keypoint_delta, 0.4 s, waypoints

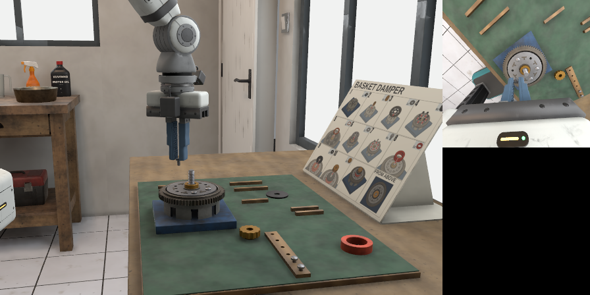R -83 191 850, 0 100 -1, 95 0 -32, 10. Base. Camera 1155, 0 21 98, 100 0 0

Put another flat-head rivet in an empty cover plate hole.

R493541507508499497490499504 B500500500
